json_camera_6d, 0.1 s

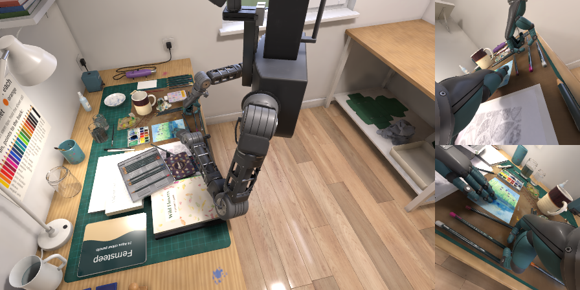R -140 -179 1401, 19 63 75, -96 27 1, 6, tips 18 32 106, 18 62 108, 6 44 74, -10 40 66. L -173 -12 1299, -10 49 87, 56 75 -36, 21, tips 55 -104 75, 24 -134 108, 5 -146 109, -15 -135 107. Base. Camera 1678, -5 -67 -75
{"right": {"position": [-0.140, -0.179, 1.401], "rotation": [0.197, 0.726, -0.658, -0.963, 0.270, 0.010], "gripper": 0.006, "thumb": [0.018, 0.032, 0.106], "index": [0.018, 0.062, 0.108], "middle": [0.006, 0.044, 0.074], "ring": [-0.010, 0.040, 0.066]}, "left": {"position": [-0.173, -0.012, 1.299], "rotation": [0.824, -0.448, 0.347, 0.558, 0.750, -0.356], "gripper": 0.021, "thumb": [0.055, -0.104, 0.075], "index": [0.024, -0.134, 0.108], "middle": [0.005, -0.146, 0.109], "ring": [-0.015, -0.135, 0.107]}, "base": [0.000, 0.000, 0.000]}

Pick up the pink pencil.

{"right": {"position": [-0.139, -0.175, 1.406], "rotation": [0.197, 0.726, -0.659, -0.963, 0.270, 0.010], "gripper": 0.006, "thumb": [0.018, 0.032, 0.106], "index": [0.018, 0.061, 0.108], "middle": [0.006, 0.043, 0.074], "ring": [-0.010, 0.040, 0.066]}, "left": {"position": [-0.169, -0.001, 1.305], "rotation": [0.823, -0.451, 0.347, 0.565, 0.718, -0.406], "gripper": 0.006, "thumb": [0.055, -0.104, 0.075], "index": [0.024, -0.124, 0.115], "middle": [0.004, -0.144, 0.111], "ring": [-0.015, -0.132, 0.110]}, "base": [0.000, 0.000, 0.000]}
